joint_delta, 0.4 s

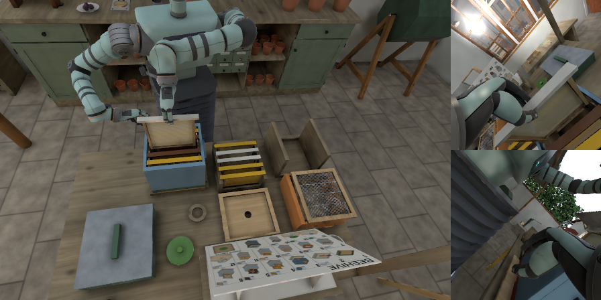R joints -28 48 13 127 138 -84 -57, 223 -262 167, 8 47 -88, 15 87 48, 30, tips 12 17 105, 18 60 105, 4 60 106. L joints 120 14 -80 82 103 -92 110, 448 -183 396, 0 0 -100, -97 25 1, 15, tips 13 -25 104, 18 -52 105, 3 -53 105. Torso joints 248. Base. Camera 995 -264 985, -49 29 -82, 41 91 8

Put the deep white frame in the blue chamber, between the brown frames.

R500500500500500500500501t500500500i499500500m500500500 L432472448526400551541485t501485496i499509497m500505498 B500500500
